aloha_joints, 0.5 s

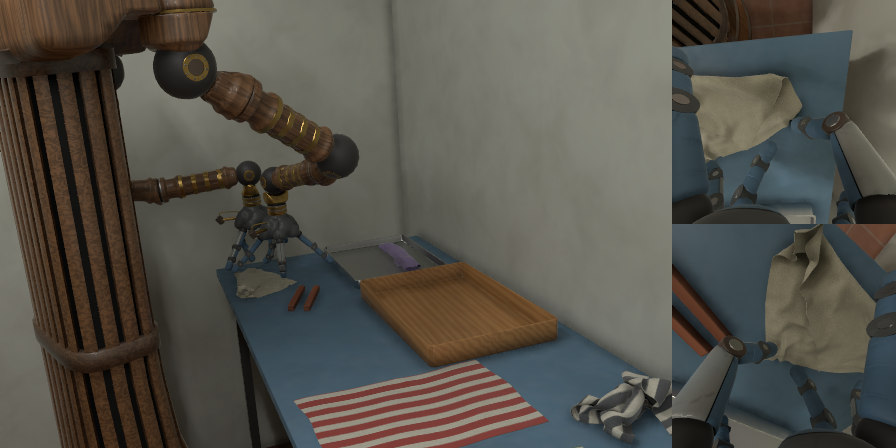R joints 6 58 -102 85 58 -77 30, 524 154 46, -1 0 -100, 56 83 -1, 34, tips 0 -27 179, 146 0 158, 0 26 179, -146 0 157. L joints 81 38 -103 106 36 -94 -42, 540 317 49, 1 0 -100, -31 95 0, 36, tips 0 28 179, 145 0 158, 0 -28 179, -146 0 157. Torso joints 513. Base. Camera -579 -1548 725, 59 76 -26, 77 -63 -8
[1.414, 0.659, -1.804, 1.856, 0.637, -1.649, -0.741, 0.19, 0.000, 0.028, 0.179, 0.145, 0.000, 0.158, 0.000, -0.028, 0.179, -0.146, 0.000, 0.157, 0.107, 1.009, -1.779, 1.476, 1.020, -1.346, 0.520, 0.17, 0.000, -0.027, 0.179, 0.146, 0.000, 0.158, 0.000, 0.026, 0.179, -0.146, 0.000, 0.157, 0.513, 0.000, 0.000, 0.000]

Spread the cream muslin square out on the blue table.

[1.451, 0.633, -1.856, 1.819, 0.598, -1.602, -0.722, 0.19, 0.000, 0.028, 0.179, 0.146, 0.000, 0.158, 0.000, -0.028, 0.179, -0.147, 0.000, 0.157, 0.088, 0.979, -1.790, 1.421, 0.993, -1.304, 0.552, 0.17, 0.000, -0.027, 0.179, 0.146, 0.000, 0.158, 0.000, 0.027, 0.179, -0.147, 0.000, 0.157, 0.513, 0.000, 0.000, 0.000]
